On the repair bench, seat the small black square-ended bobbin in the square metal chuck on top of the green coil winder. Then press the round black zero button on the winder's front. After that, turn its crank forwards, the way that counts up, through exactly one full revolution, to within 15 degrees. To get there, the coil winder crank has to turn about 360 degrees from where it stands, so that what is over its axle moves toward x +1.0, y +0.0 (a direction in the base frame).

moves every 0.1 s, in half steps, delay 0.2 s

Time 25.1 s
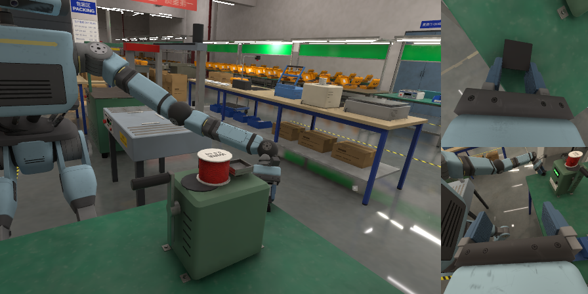C519 R339508412584527547549500413094e245579387 L544612446491574433401500514043e461559522

L500500500
hold
hold
L498484496500496500500
L495464493500492500500
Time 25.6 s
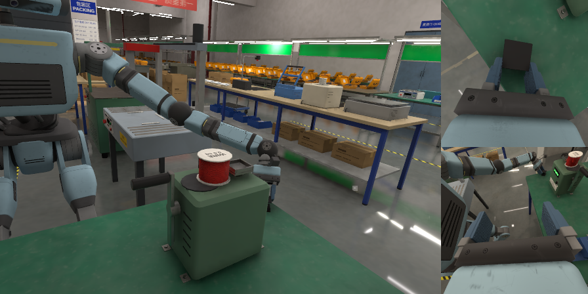C519 R339508412584527547549500413094e245579387 L544612446491574433401500513043e461559522

L491440492500488500500
L488424487500486500500
L486410485500484500500
L485404481500482500500e509490538
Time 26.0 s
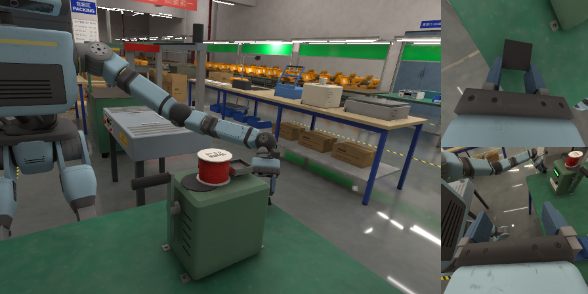C519 R339508412584527547549500413094e245579387 L542600444497574433400500505043e461562531

L485402481499482501500
L485402484499482501500
L486402482500482500500
L486402482500480500500
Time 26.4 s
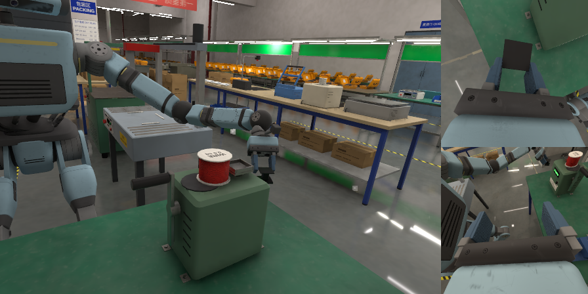C519 R339508412584527547549500413094e245579387 L539576440507574434401500489043e463560538

L482404478500480500500
L477408474500480500500
L467418465500478500500e511478488
L456432453500478500500
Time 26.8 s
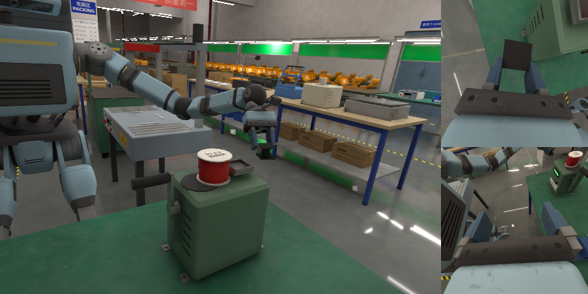C519 R339508412584527547549500413094e245579387 L534555435518574436403500474043e465555537

L451454446500480500500e492508461
L447472442500482500500e461554414
L442488438500482500500e427586371
L438500434500480500500e405586351
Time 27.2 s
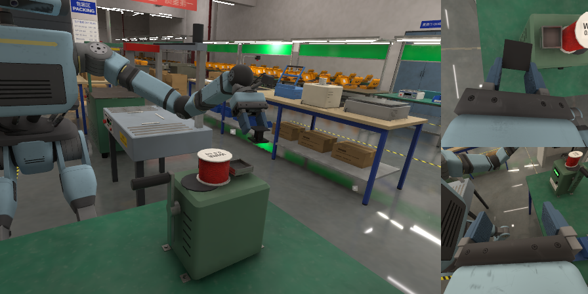C519 R339508412584527547549500413094e245579387 L524546425526574438408500461043e463558527

L437510436500482500500e401566364
L441518443500484500500e408546389
L456524456500488500500e427530422
L476526473e451520456
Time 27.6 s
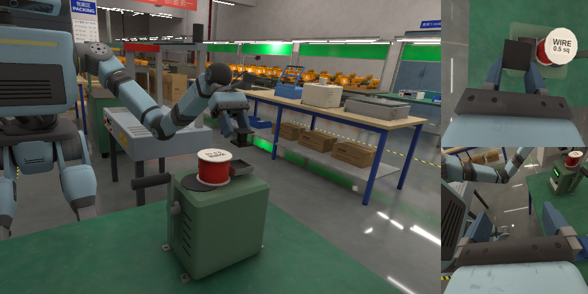C519 R339508412584527547549500413094e245579387 L511547411534574442414500449043e442573499

L489520488500498500500e472512478
L496512496e482508484
Le485504484
L499502499
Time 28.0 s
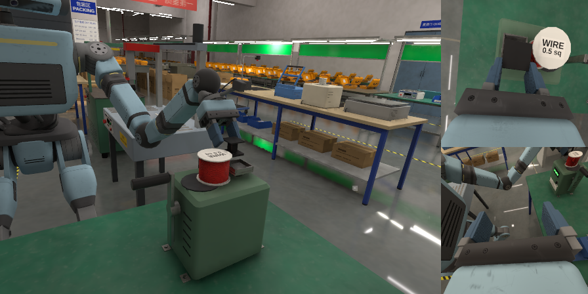C519 R339508412584527547549500413094e245579387 L507551408535574443415500447043e434576492

Le489500488
hold
hold
hold
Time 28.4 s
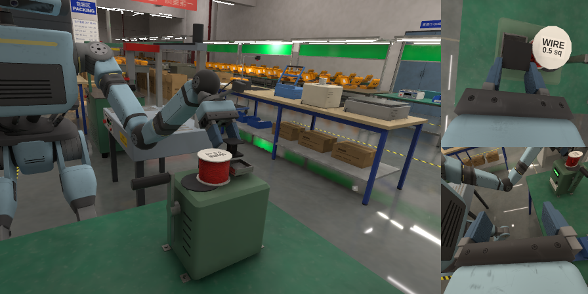C519 R339508412584527547549500413094e245579387 L507552407535574443415500447043e432576490

L503500500
L505502497499500504500e494494486
L508502494498500506500e489492477
L508502491496500504500e490492478
L508502491496500504500e490492481
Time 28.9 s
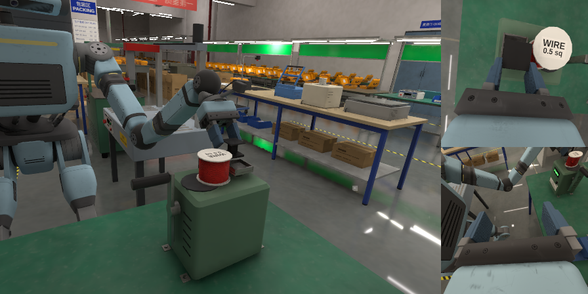C519 R339508412584527547549500413094e245579387 L508552407534574442415497447043e431575487

L508502494498498506500e490490481
L508502494498498506500e492490482
L507504493497500503500e492492482
L507502493497500503500e490492481
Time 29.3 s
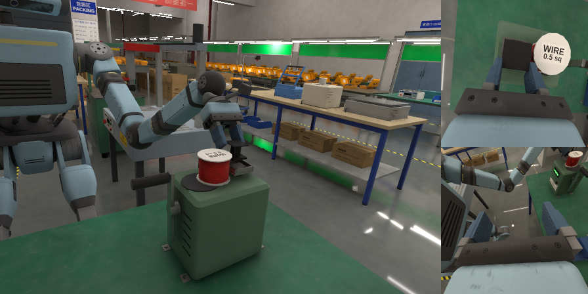C519 R339508412584527547549500413094e245579387 L510552405531574441416493446043e429573483

L507504493497500503500e490490481
L505504491497500503500e489490482
L504506493e491492484
L504508496e489494485
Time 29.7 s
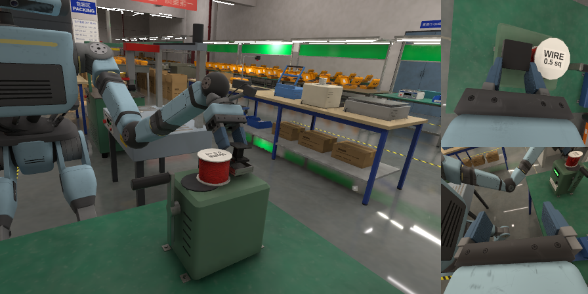C519 R339508412584527547549500413094e245579387 L511553404529574439416490447043e427571479

L501510499e488498487
L500510500501500499500e487500488
L499508499504500496500e487502491
L499508499505500491500e487504491
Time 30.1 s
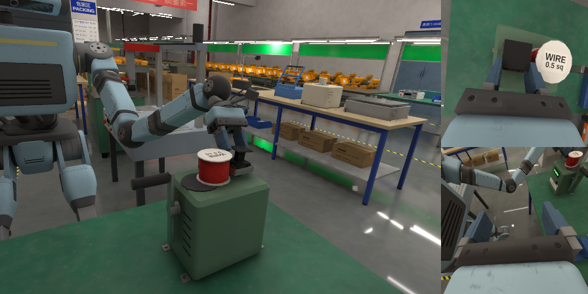C519 R339508412584527547549500413094e245579387 L512555403529574439416489447043e424571476

L497508500505500491500
L497508500505500491500
L500506500507500493500
L500506500504500496500
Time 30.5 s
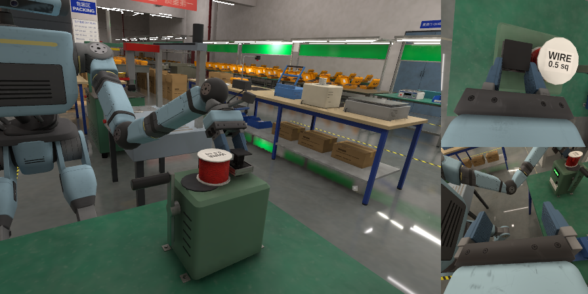C519 R339508412584527547549500413094e245579387 L511557403533574442416496447043e422572475

hold
hold
hold
L500502500501500501510
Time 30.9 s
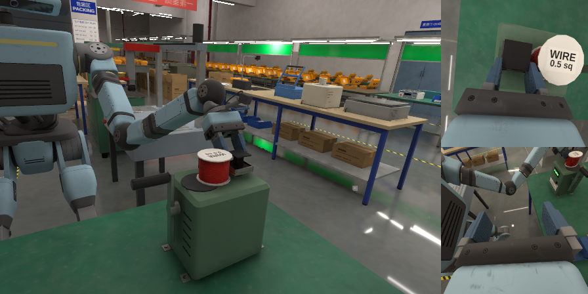C519 R339508412584527547549500413094e245579387 L511557403536574443415500447043e422573476

L500502500501500501504
hold
L501502499500500500500
hold
L500498500
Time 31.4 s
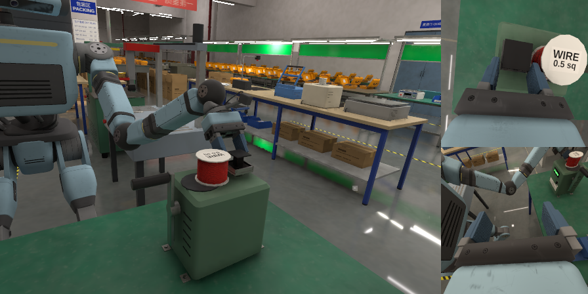C519 R339508412584527547549500413094e245579387 L511558403536574444415500447047e422573476

hold
hold
hold
L491490513
L479478530
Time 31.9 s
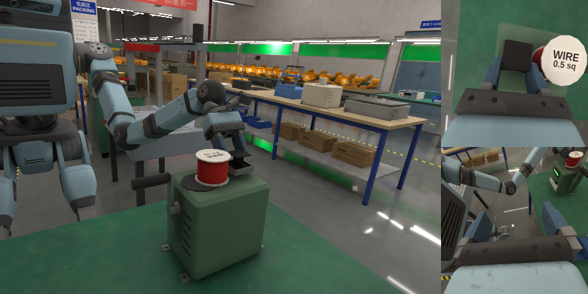C519 R339508412584527547549500413094e245579387 L512558402536574443416500446047e422573476

L460476545502506494500
L442484553505514488483
L429498552507520483500e468558542
L425512546510524477472
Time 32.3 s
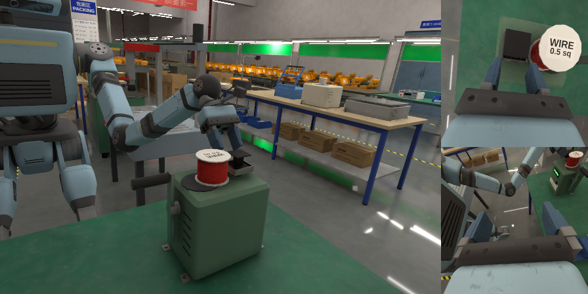C519 R339508412584527547549500413094e245579387 L505554410536574443414503449047e417579479

L430530534511528475500
L435546519511528475485
L445566502511528475500
L452580487510526477500e465550560
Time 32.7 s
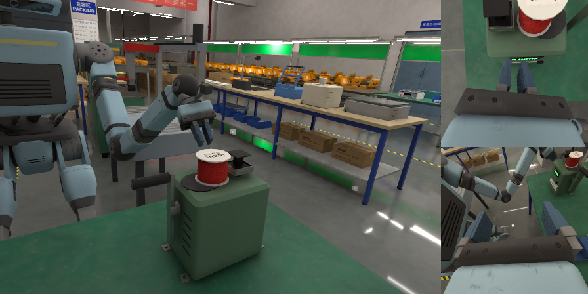C519 R339508412584527547549500413094e245579387 L490557419538571441408522466005e409592490

L460590475510526477500
L467596471510524477500
L471592469509522481500
L473582470507520483500e484520536
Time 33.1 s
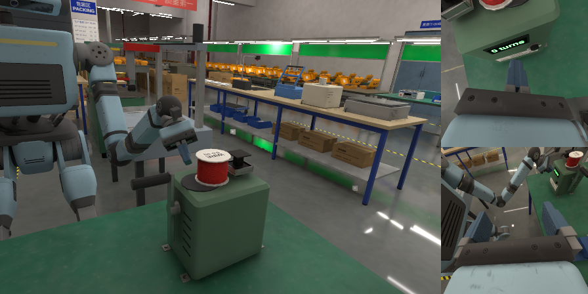C519 R339508412584527547549500413094e245579387 L480575416540569439410541487000e402602503

L482560478506516487500e493514529
L488538487504510493500e495508517
L494518492
hold
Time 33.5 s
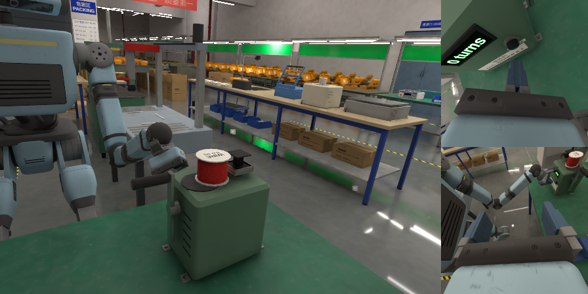C519 R339508412584527547549500413094e245579387 L475592410539567438415552502000e399605508

L500500500499500499500
hold
hold
hold
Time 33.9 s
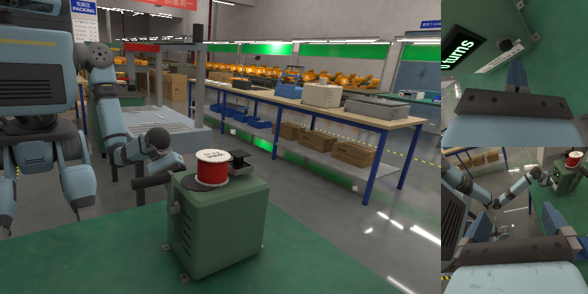C519 R339508412584527547549500413094e245579387 L474592410540567437415553502000e399605509

L507500493
L512500484
L512498481
L509500484
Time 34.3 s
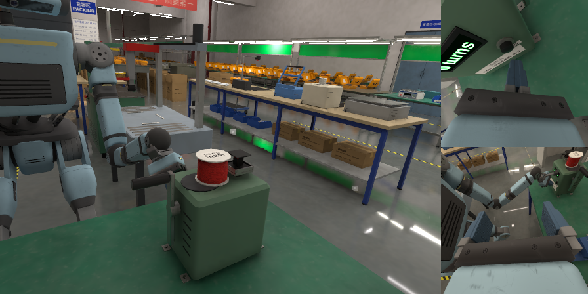C519 R339508412584527547549500413094e245579387 L476592408540567437415553502000e400605507

L508500488
L506500490
L505500491
L505500494
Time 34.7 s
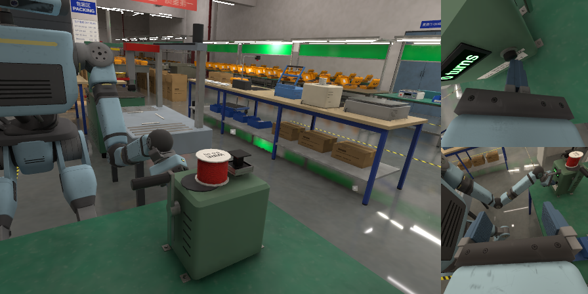C519 R339508412584527547549500413094e245579387 L477592405540567437415552502000e401603505

hold
hold
L491498510504502498500
L477492520507506495510
L459478507512512489509e502504513
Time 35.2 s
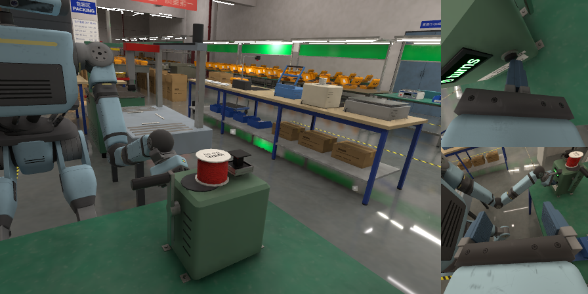C519 R339508412584527547549500413094e245579387 L478592405540567437415553503000e401603505

L449464485519516485517e511496497
L444456466523518483500e516486476
L442450454523520483519e519478463
L445446451523522483500
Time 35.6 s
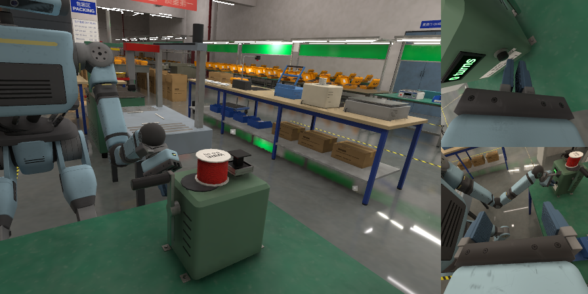C519 R339508412584527547549500413094e245579387 L468587404540570441421559517012e403602504

L452444449523520483511
L463440443524520482500
L476438436524522482511
L496436432523520483500
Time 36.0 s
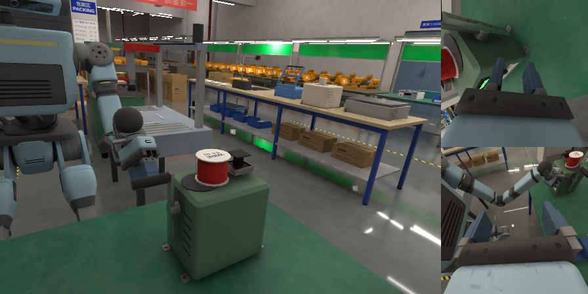C519 R339508412584527547549500413094e245579387 L457575393541575448434564539038e408595493

L513436428520518483500e544424432
L527442425519518485500e544416435
L535456427516516488500e535420443
L536490441511512491500
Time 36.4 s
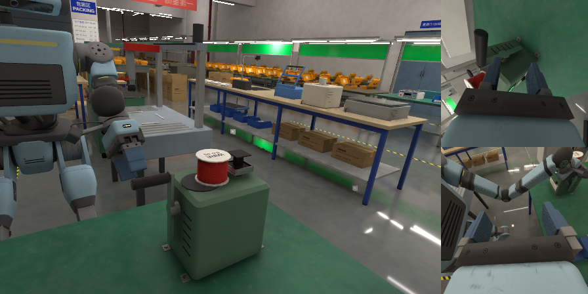C519 R339508412584527547549500413094e245579387 L458559376545577455452563561049e417578478

L534524458
L528536474
L519530485
L508518491500500500500
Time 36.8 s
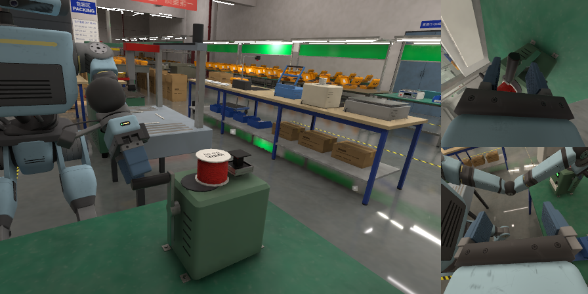C519 R339508412584527547549500413094e245579387 L464560366546578457458561567049e419570472

L503506497
L500502500
hold
hold
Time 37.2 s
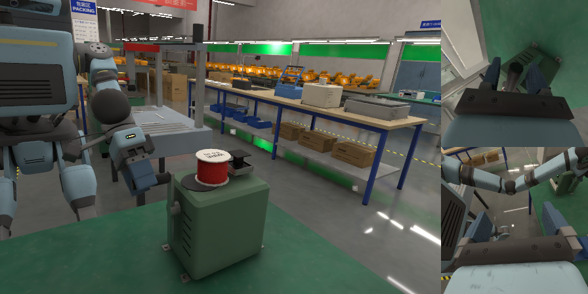C519 R339508412584527547549500413094e245579387 L466563365546578457458562567049e419570472

hold
L500500500500500500468
hold
L501500499
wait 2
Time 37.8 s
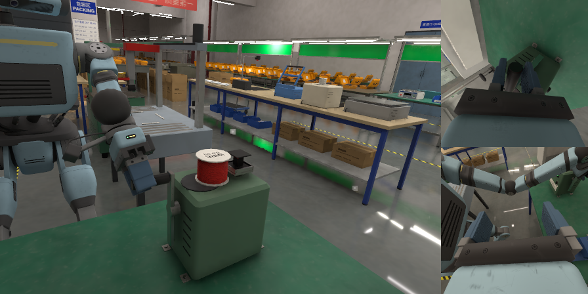C519 R339508412584527547549500413094e245579387 L466563365546578457458562566021e419570472

hold
L500502500500500500494
hold
L504502493
L512504481
L522510466
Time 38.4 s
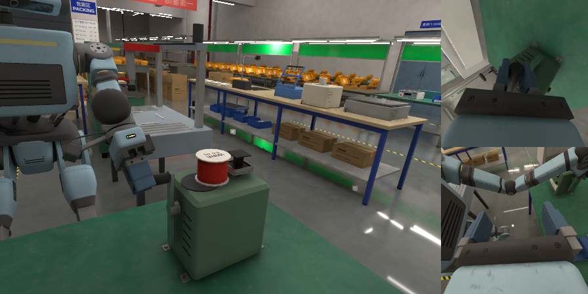C519 R339508412584527547549500413094e245579387 L467563364546578458457561567022e419569471

L531520453
L532534448
L531546453
L527560457
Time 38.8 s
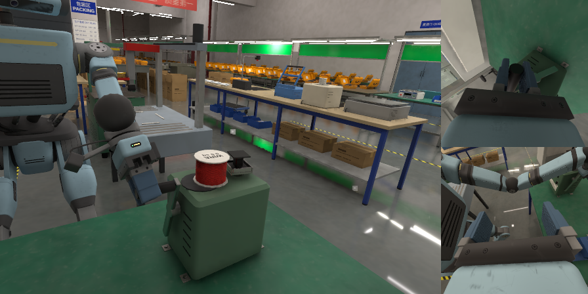C519 R339508412584527547549500413094e245579387 L473568354546578458457561567021e419561465

L522570466
L513574479
L505578491
L496580504
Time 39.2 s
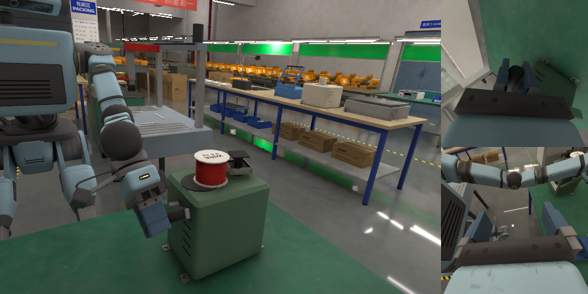C519 R339508412584527547549500413094e245579387 L477579348546578457458562566022e418552460

L486576519
L478568534500500500505
L471558544499500499504e495588554
L468546552499500499505e497590564
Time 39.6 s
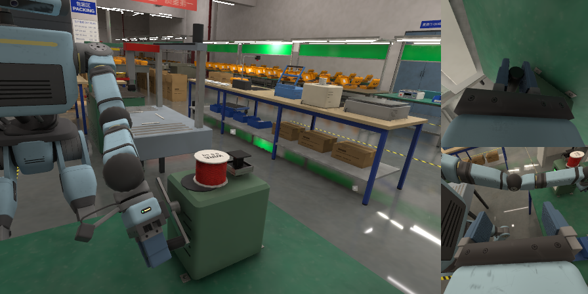C519 R340508412584527547549500413094e245579387 L475595350546579458457561567022e416559463

L462538557499500499504
L461524562
L460508563
L461490562
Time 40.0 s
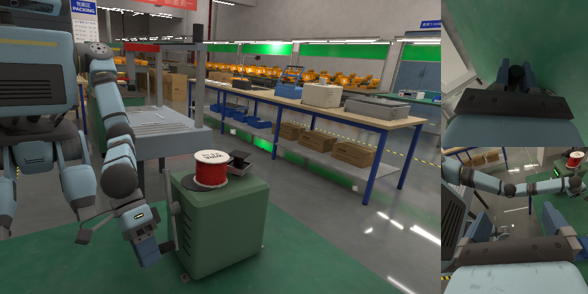C519 R339508412584527547549500413094e245579387 L468603362546578458457561567022e415578476

L463476560
L465462555
L470450549
L477440538e506514524
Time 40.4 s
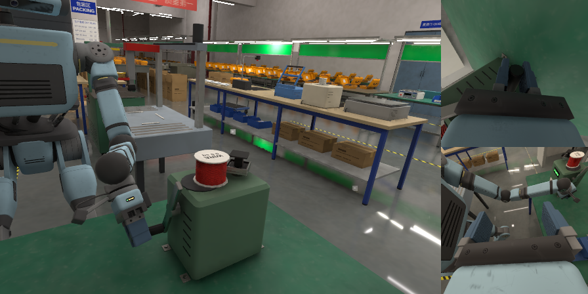C519 R340508412584527547549500413094e245579387 L460599374546578458457561567021e412589487

L482432529e509502514
L490428518e508494499
L498424506e510484485
L507420493e515474474
